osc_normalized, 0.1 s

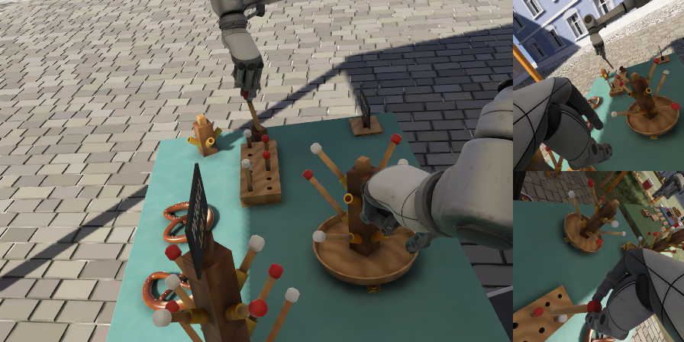R 631 -439 258, 19 -6 -98, -16 98 -9, 6, tips 16 33 134, 18 64 135, 7 48 68, -11 46 61. L 579 205 322, -8 -28 -96, -27 93 -25, 12, tips 15 -31 134, 16 -71 136, 7 -47 80, -11 -44 71. Base. Camera 835 669 772, -15 -83 -54, -96 25 -13

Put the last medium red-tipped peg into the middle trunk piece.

[0.047, 0.133, 0.042, -0.041, 0.043, -0.022, 1.00, 0.000, 0.000, 0.000, 0.000, 0.000, 0.000, 0.000, 0.000, 0.000, 0.000, 0.000, 0.000, 0.000, 0.000, 0.000, 0.000, 0.000, 0.000, 0.77, 0.000, 0.000, 0.000, 0.000, 0.000, 0.000, 0.000, 0.000, 0.000, 0.000, 0.000, 0.000, 0.000, 0.000, 0.000]
